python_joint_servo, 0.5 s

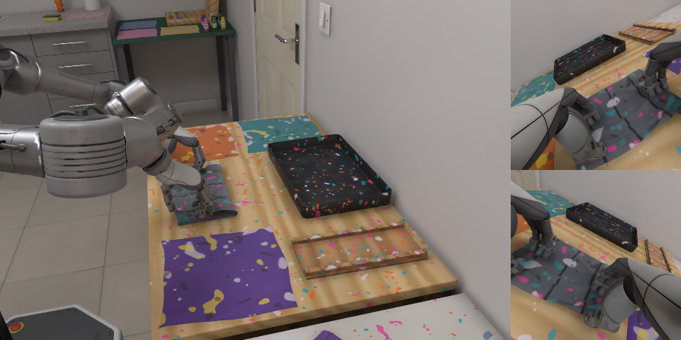R joints 83 57 -88 118 -123 62 -86, 528 -95 831, -14 18 -97, 99 0 -14, 39, tips 14 23 134, 25 78 135, 6 78 135, -12 79 131. L joints 48 39 -58 131 36 -96 88, 538 54 837, -14 -18 -97, -99 0 14, 39, tips 14 -23 134, 25 -78 135, 7 -78 135, -11 -79 131. Torso joints 632. Base. Camera 524 -1008 1427, 17 85 -49, 97 -22 -4
right.servo_j([1.454, 0.988, -1.532, 2.062, -2.139, 1.083, -1.500])
right.gripper.move(0.039)
right.move_thumb(0.014, 0.023, 0.134)
right.move_index(0.025, 0.078, 0.135)
right.move_middle(0.006, 0.078, 0.135)
right.move_ring(-0.012, 0.079, 0.131)
left.servo_j([0.840, 0.684, -1.005, 2.283, 0.632, -1.671, 1.541])
left.gripper.move(0.039)
left.move_thumb(0.014, -0.023, 0.134)
left.move_index(0.025, -0.078, 0.135)
left.move_middle(0.007, -0.078, 0.135)
left.move_ring(-0.011, -0.079, 0.131)
torso.move(0.632)
base.move(0.000, 0.000, 0.000)

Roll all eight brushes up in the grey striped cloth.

right.servo_j([1.452, 0.988, -1.533, 2.065, -2.143, 1.083, -1.497])
right.move_middle(0.006, 0.079, 0.135)
right.move_ring(-0.011, 0.079, 0.131)
left.servo_j([0.822, 0.682, -1.020, 2.306, 0.610, -1.682, 1.555])
